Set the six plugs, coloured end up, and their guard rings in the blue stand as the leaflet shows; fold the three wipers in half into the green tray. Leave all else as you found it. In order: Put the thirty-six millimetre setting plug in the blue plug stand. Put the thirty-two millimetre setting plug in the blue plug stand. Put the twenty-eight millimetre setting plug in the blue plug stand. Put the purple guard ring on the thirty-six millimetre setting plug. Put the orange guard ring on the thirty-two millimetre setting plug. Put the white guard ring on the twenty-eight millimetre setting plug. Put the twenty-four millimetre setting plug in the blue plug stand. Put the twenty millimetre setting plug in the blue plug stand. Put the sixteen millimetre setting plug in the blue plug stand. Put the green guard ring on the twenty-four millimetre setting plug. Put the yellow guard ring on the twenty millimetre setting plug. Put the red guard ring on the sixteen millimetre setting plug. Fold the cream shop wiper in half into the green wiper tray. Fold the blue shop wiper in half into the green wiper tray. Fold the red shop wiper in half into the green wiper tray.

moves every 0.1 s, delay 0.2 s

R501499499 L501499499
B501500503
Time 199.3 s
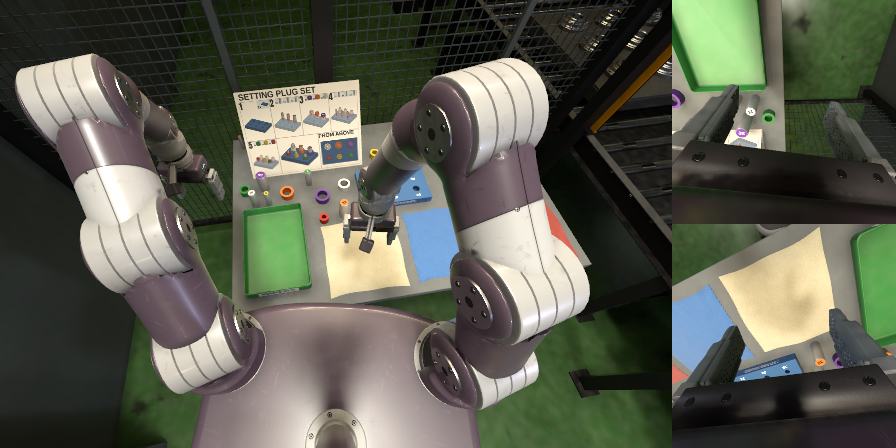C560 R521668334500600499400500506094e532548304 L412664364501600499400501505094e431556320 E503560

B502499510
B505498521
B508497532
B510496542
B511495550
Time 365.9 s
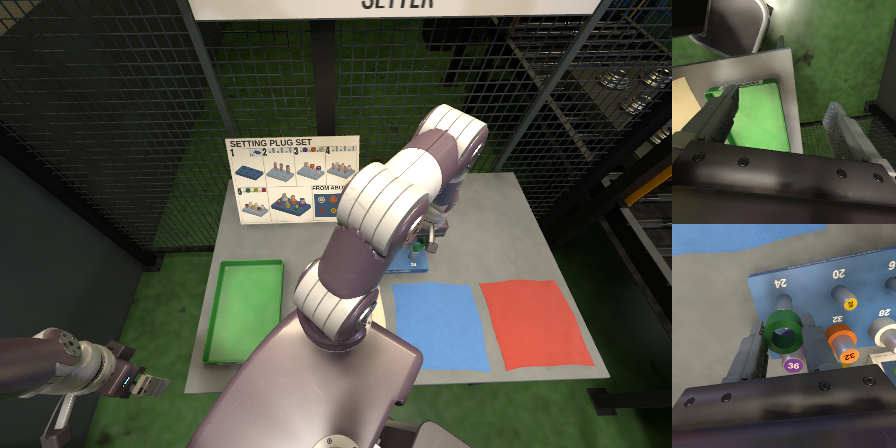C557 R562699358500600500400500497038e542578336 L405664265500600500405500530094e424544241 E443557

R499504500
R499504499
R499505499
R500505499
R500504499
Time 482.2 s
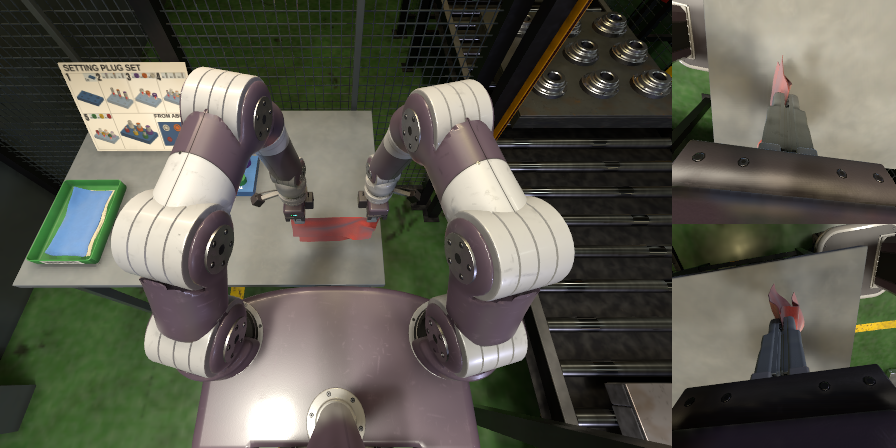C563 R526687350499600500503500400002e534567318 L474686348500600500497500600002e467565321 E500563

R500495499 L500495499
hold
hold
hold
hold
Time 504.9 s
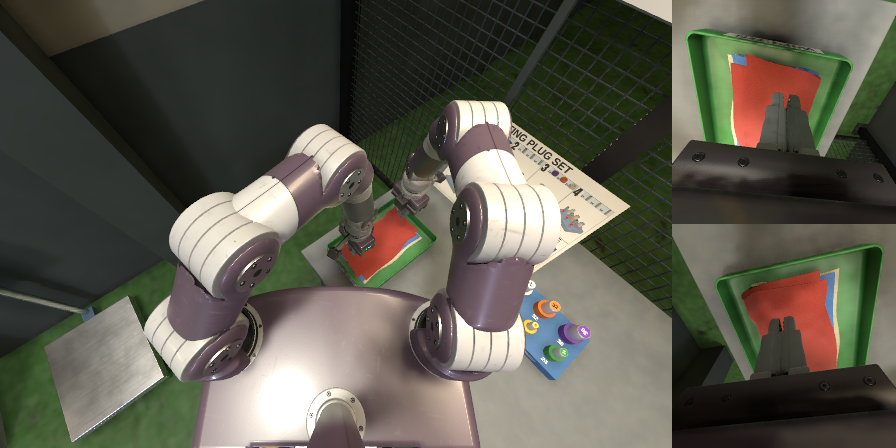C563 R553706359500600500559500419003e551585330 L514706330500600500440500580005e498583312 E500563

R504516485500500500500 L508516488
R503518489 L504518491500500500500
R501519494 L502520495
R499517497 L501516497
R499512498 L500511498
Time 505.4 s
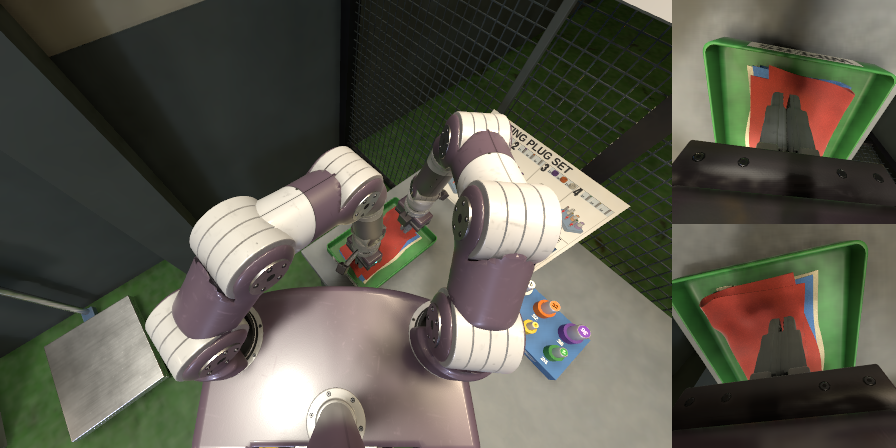C563 R556715352500600500560500420003e553592331 L518715325499600500440499580005e504592311 E500563

L499505499
R499500499
hold
hold
hold
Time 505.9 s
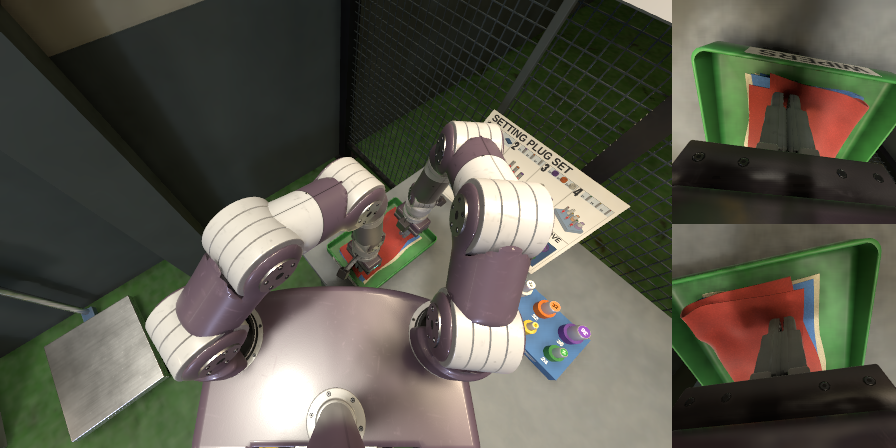C563 R556720352500600500560500420003e553595332 L518720324500600500440500580005e504595311 E500563

hold
hold
R499499500
L499499500
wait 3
L500500499
R499501499 L500502499
R499502499 L499502499
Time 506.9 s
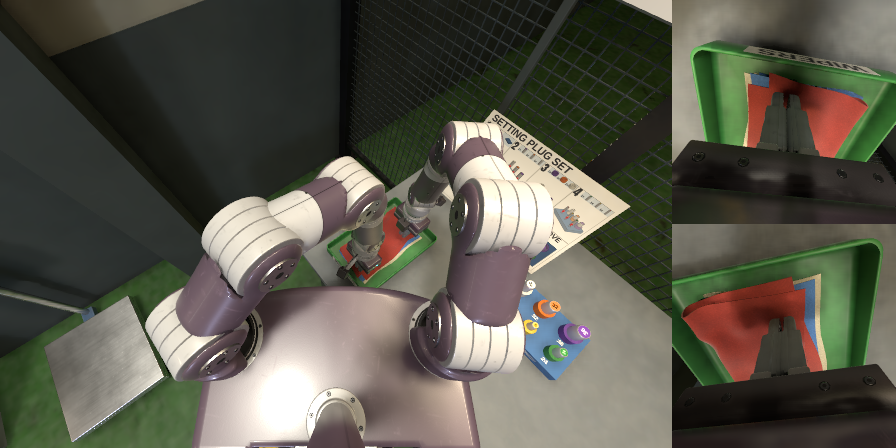C563 R556720352500600500560500420003e553595332 L518720324500600500440500580005e504595311 E500563

R499502499 L499502499
R499501499 L499502499
R499501499
L499500499
L499500499
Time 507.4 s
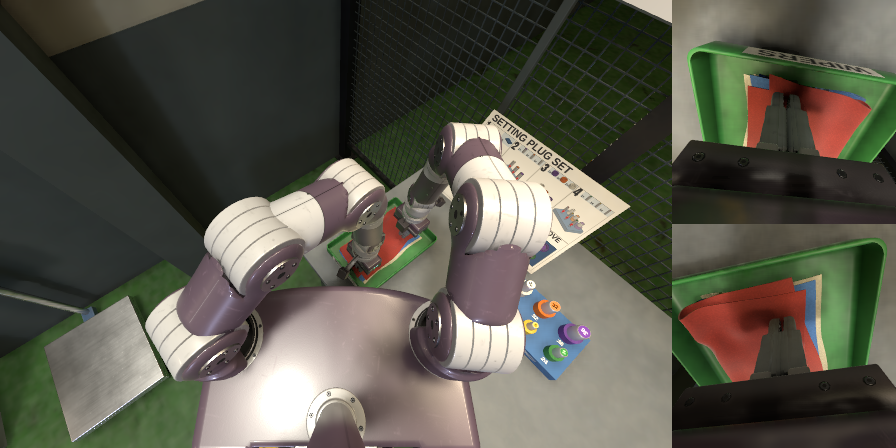C563 R556721352500600500560500420003e553596332 L518721324500600500440500580005e504596311 E500563

R499500499 L499501499
hold
R500500499 L499500499
R500500500 L499500499
hold
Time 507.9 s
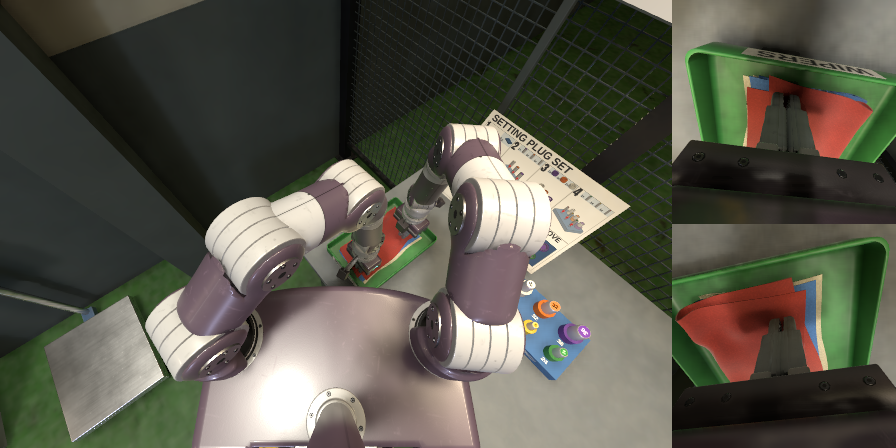C563 R556722352500600500560500420003e553597332 L518722324500600500440500580005e504597311 E500563

R499500499 L499500499
L499500499500500500497
hold
L500500500500500500507
hold
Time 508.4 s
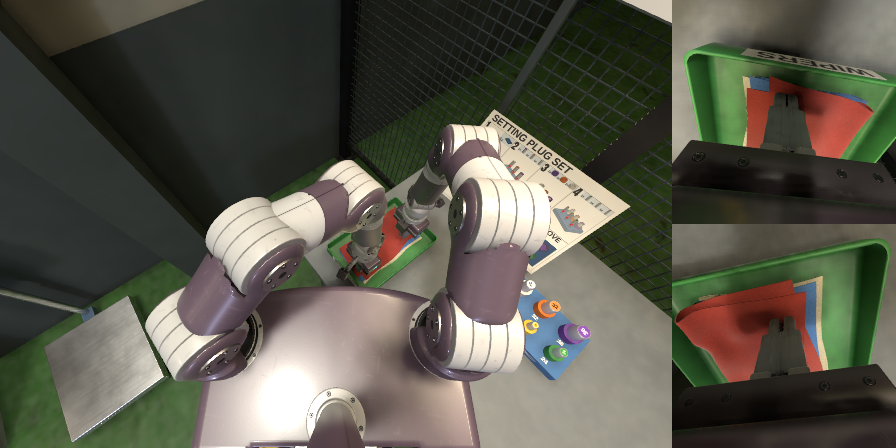C563 R556722352500600500560500420003e553597332 L518722324500600500440500580000e504597311 E500563

L499499499
hold
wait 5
R499500499 L499500499
hold
L499500499
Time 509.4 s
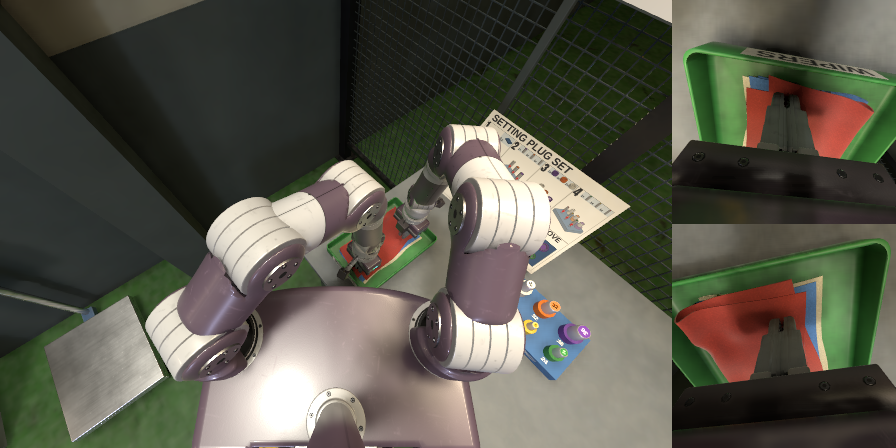C563 R556722352500600500560500420003e553598332 L518722324499600500440500580004e505598311 E500563

R499500499 L499500499
R499499499 L499499499
hold
hold
hold
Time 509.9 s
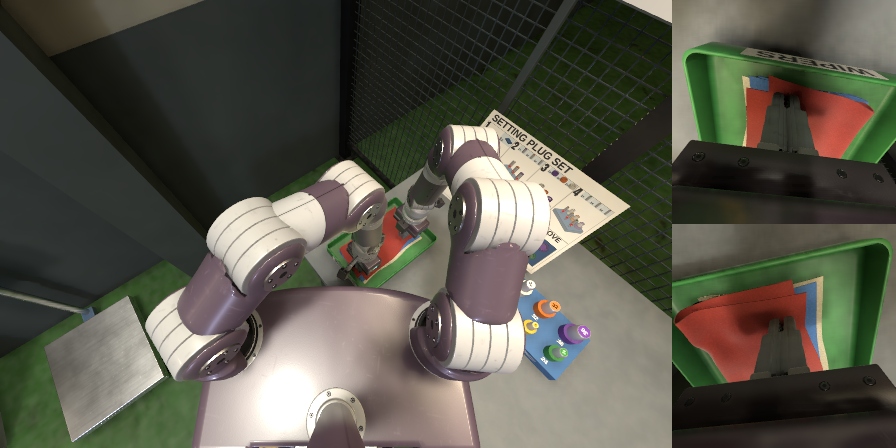C563 R556723352500600500560500420003e553598332 L518723324499600500440500580004e504598311 E500563

hold
hold
hold
hold
R499500499 L499500499
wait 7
R500499500 L501499499
R500499501 L502499498
R500499501 L502500498
R500499501 L502500498
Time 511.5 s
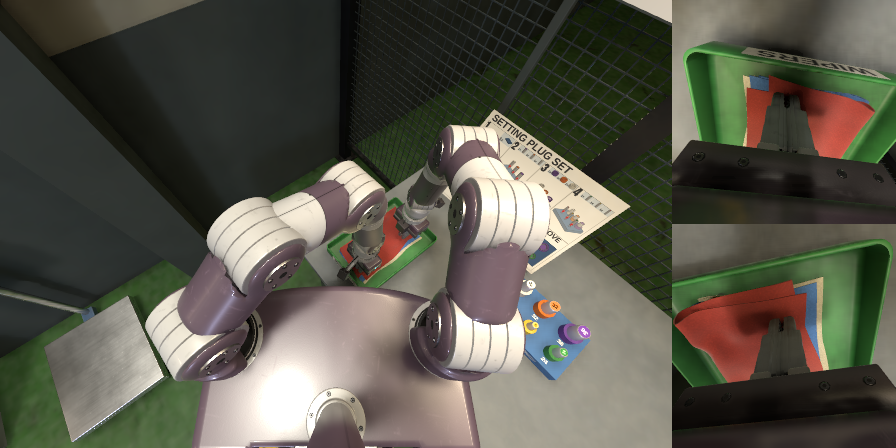C563 R556723352500600500560500420003e553598332 L519723324499600500440500580004e505598311 E500563

R501499501 L503499498
L503499498
R500500500 L503500499
R500500501 L502500499
L501499499
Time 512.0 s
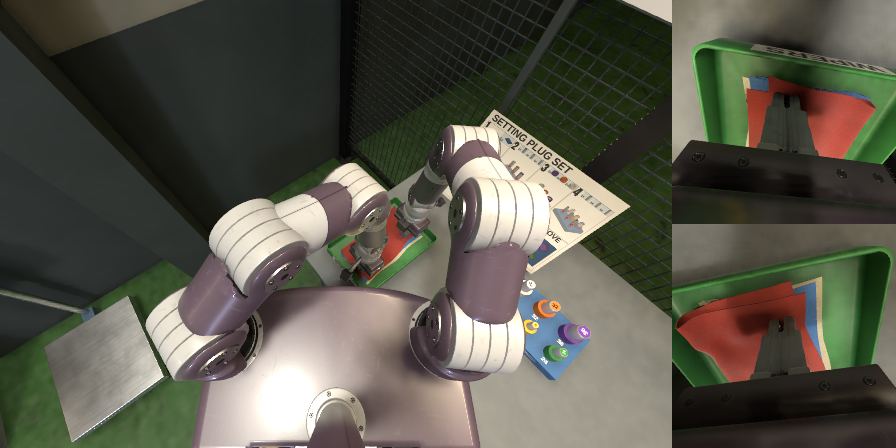C563 R557723353500600500560500420003e554598332 L521723324499600500440500580004e506598310 E500563

hold
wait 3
R499499498 L498499500
R498499497 L496499500
L495500500
R498499497 L495500501
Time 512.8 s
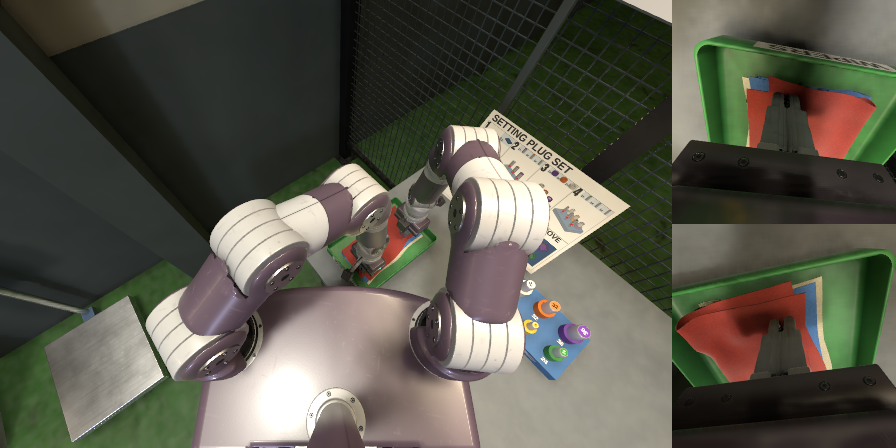C563 R557723353500600500560500420003e554598332 L521723324499600500440500580004e506598310 E500563

R497499497 L495499501
R497499497 L495499501
R497499497 L495500500
L496500500
R499499498 L497499500
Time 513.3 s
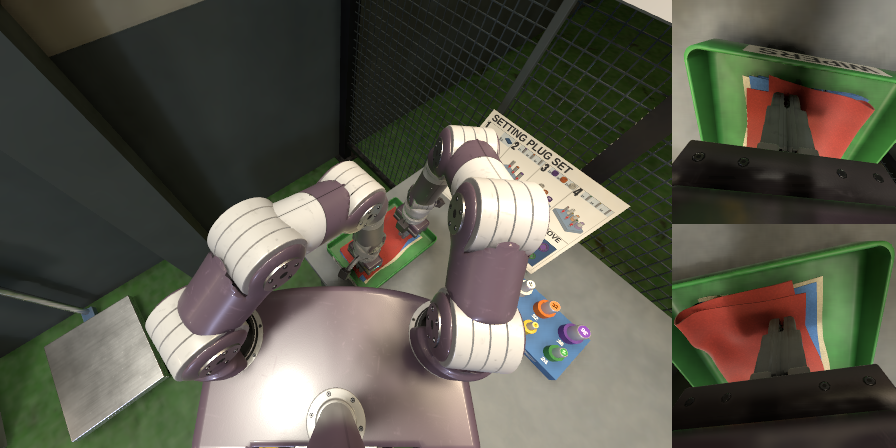C563 R556723352500600500560500420003e553598332 L519723325500600500440500580004e504598312 E500563

hold
hold
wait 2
L499497499
L500494498
L503494495
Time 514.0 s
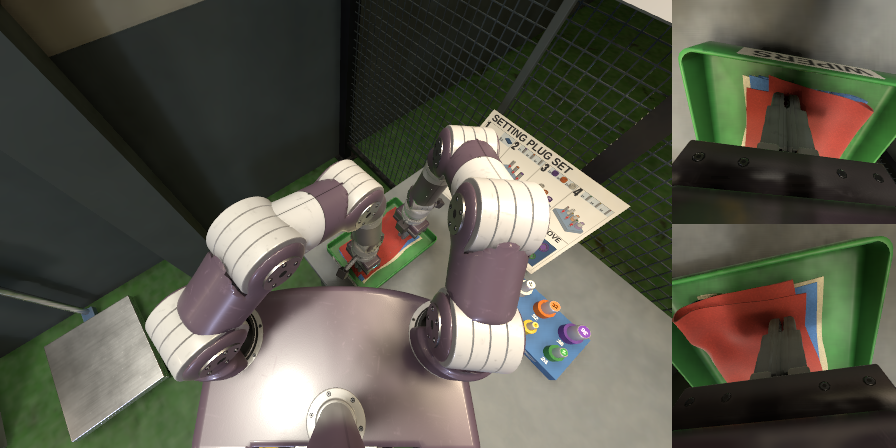C563 R556723352500600500560500420003e553598332 L518723325499600500440500580004e504597312 E500563

L506495493
L507497491
L508499490
L509499489
L509499490
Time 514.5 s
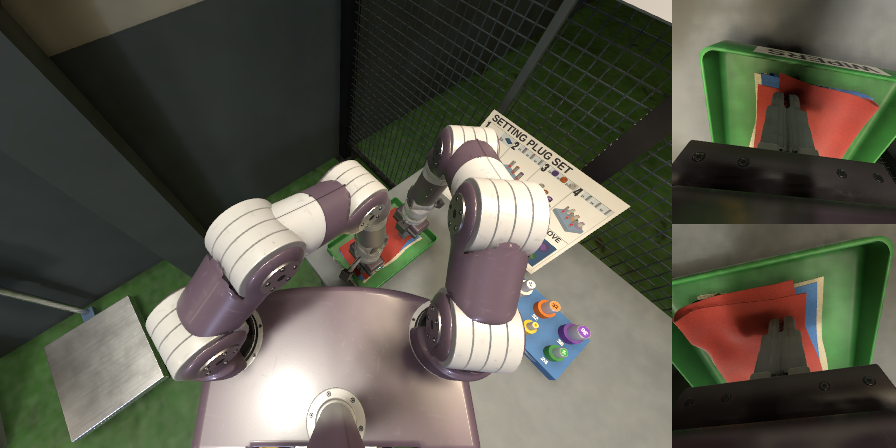C563 R556723352500600500560500420003e553598332 L521720322499600500440500580004e506596309 E500563

L508500490
L507502491
L504503494
L501504498
hold
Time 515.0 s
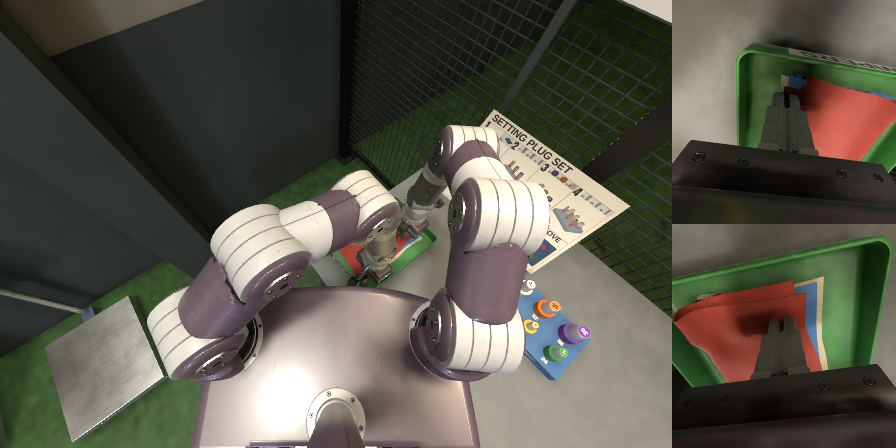C563 R556723352500600500560500420003e553598332 L525721317499600500440499580004e509597305 E500563

hold
L499499499
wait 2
L499500499
L499501499
L499501499
